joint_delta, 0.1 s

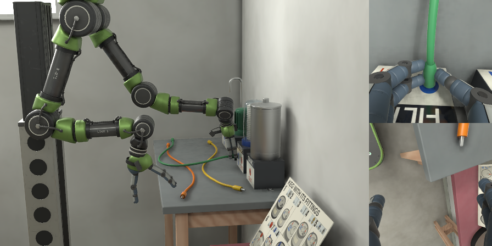R joints 5 -30 122 2 -108 1, 297 -233 921, 41 -1 -91, 91 -10 41, 126, tips 0 -75 146, 12 74 147, -12 74 147. L joints -9 26 60 -41 -83 -76, 652 204 918, 17 -1 -98, 5 100 0, 11, tips 0 13 144, 12 -15 146, -12 -14 146. Torso joints 778. Base. Camera 278 -1913 1519, 8 98 -21, 100 -8 -2

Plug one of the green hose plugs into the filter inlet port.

R499503498500498501500i500500500m500500500 L502521468498515512490t500473484i500523489m500523489
